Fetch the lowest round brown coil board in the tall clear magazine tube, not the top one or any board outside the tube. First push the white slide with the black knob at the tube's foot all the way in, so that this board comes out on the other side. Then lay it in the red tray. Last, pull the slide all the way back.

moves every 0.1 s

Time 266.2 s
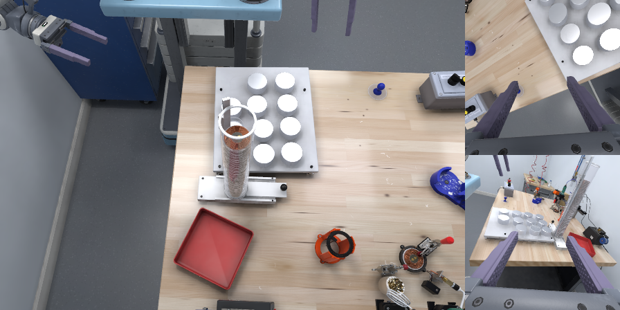C568 R415677396592520467471478407080e383599437 L569681413512592463413527540080e510580468

hold
R504502496 L499502495500501501500
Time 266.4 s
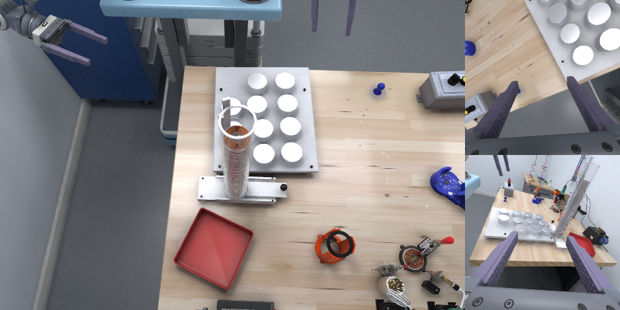C568 R415677396592520467471478407080e383599437 L569681413512592463413527540080e510580468

R509506490501499501500 L497505487499503502495
R518512480502499503500 L494510475499506504500
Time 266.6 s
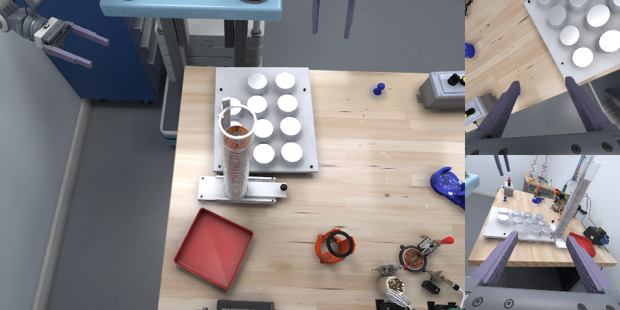C568 R417678394592521468472479406080e384599435 L568682410510592463413526542075e512580467

R526517471503499505497 L492514464498508506496
R533522463504498506500 L489518454498511507500
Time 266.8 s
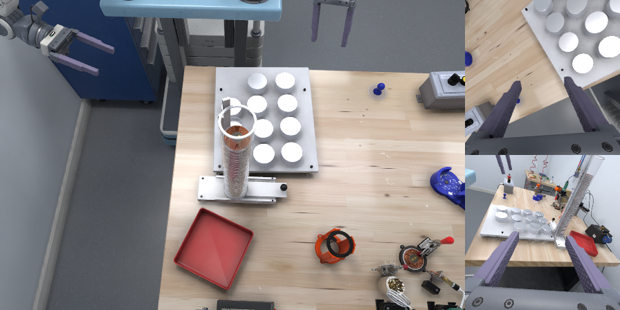C568 R421681389592524469473480406077e386599432 L567685404505592462414523546071e516580464

R537525458505498506500 L488520447497512508497
R539526456505498507500 L486522443497513509500
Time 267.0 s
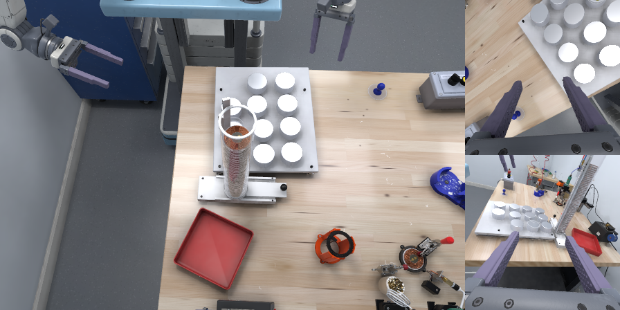C568 R427685382592528471476481405077e389601427 L565688396498592461417520551068e523580458

R540527455505498507497 L486522441497514510496
R541527454505498507500 L485523441497514510500
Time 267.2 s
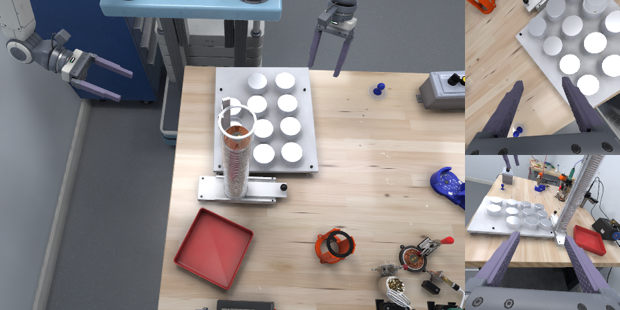C568 R433689375591532474478483404074e393603421 L562692386490591460420516557064e530581451

R541528454505498507500 L485523441496514510496
R541528454505499507500 L485523441496514510500
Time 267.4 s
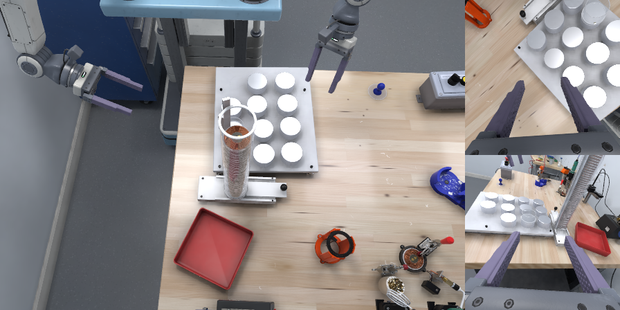C568 R440694367590537476480486403074e397605415 L560696377482590460424513563060e537584442

R541528455505499507497 L486523441496514510496
R541528455505499507500 L485524442496514510500
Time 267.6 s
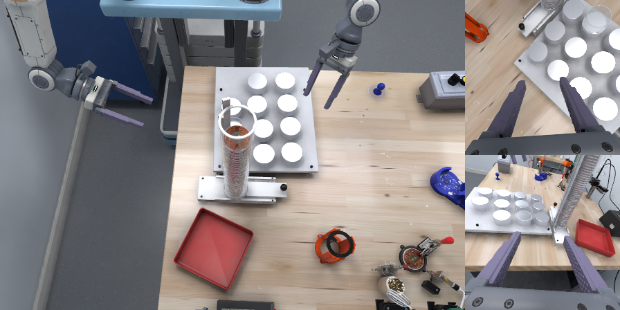C568 R446699360589541478481488403071e402608410 L557699367474588460428509569056e542588434

R541529455504498507500 L485524443496514510497
R540529455504498507500 L485524443496513510500
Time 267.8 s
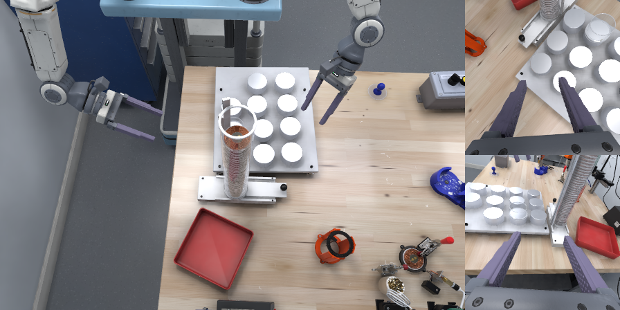C568 R453703352587545480483490402071e407612404 L555703358466586461434507574053e546594425

R540530456504498507500 L485525443497514510496
R540530456505499507500 L485526444497514509500
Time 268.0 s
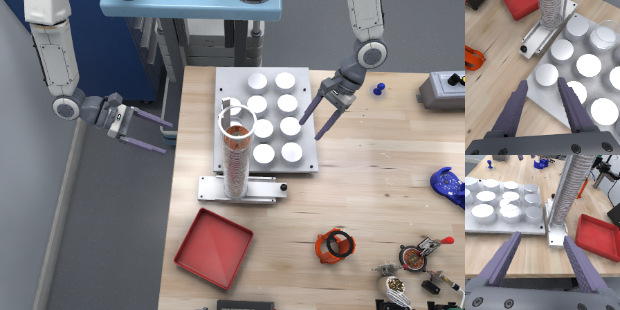C568 R459708345586549483485492401071e412617400 L552708349458583463439504579049e550600417

R541531457505499507496 L484527445497514509497
R541532457505498507500 L484528446496513510500
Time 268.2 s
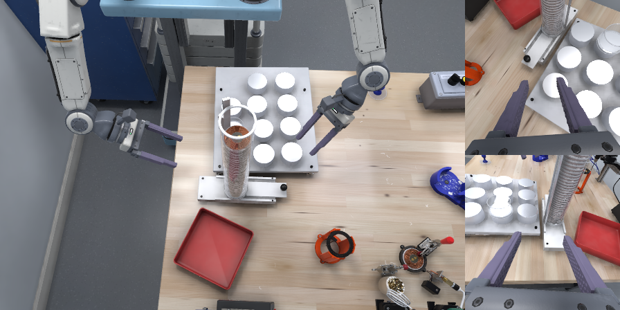C568 R466713338584552485486494401067e417622396 L549712340451580466446502584046e552608409

R540534459504498507500 L484530448496513510500
R538535462504498506500 L483531453496513510500
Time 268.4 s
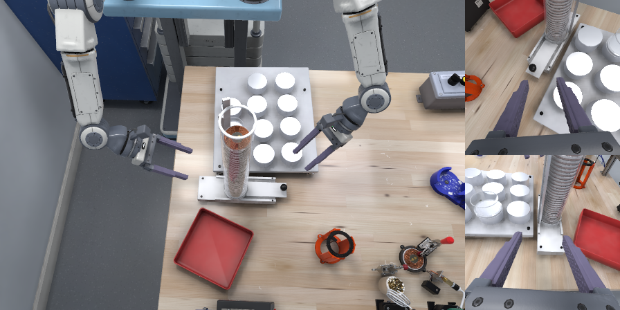C568 R471717332583555488488496401067e422630392 L547716333446577468450501587046e554618402

R536535468504499506500 L483532460497512509500
R529533476503499505500 L485530471497510507500
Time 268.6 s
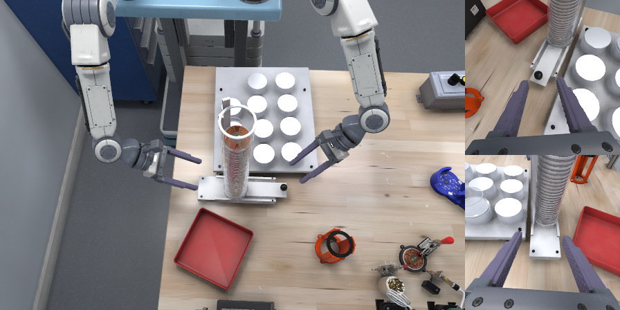C568 R478725326580559491489499401067e426638388 L544722325438573472458500591046e555629396

R521529486502500504500 L488527482498506505497
R513520493501500502500 L492519491499504503497
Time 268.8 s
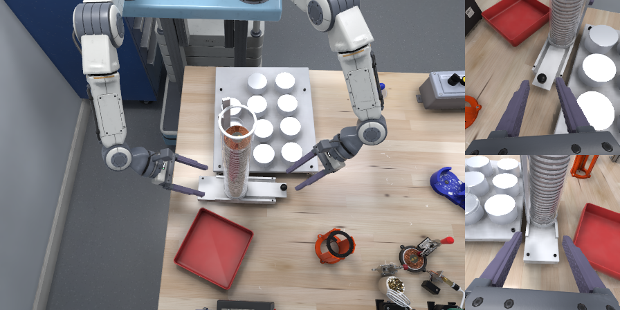C568 R482729323579561492490500401067e429644387 L542727322435571473462500592043e555637393

R506511497
L498504499
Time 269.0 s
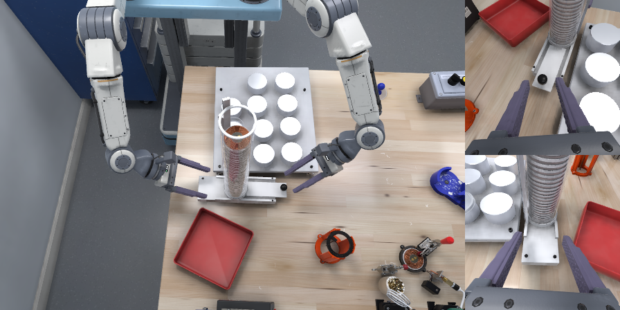C568 R483731323579561492490500401067e430647386 L541728321434571474463499593043e555641391

hold
hold
hold
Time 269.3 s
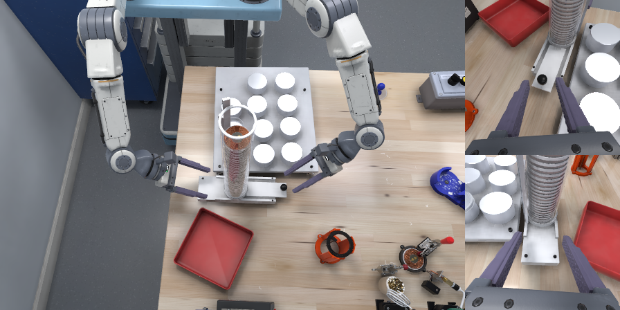C568 R483731323579561492490500401067e430647386 L541728321434571474463500593043e555641391

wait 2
L497506498
L493512496
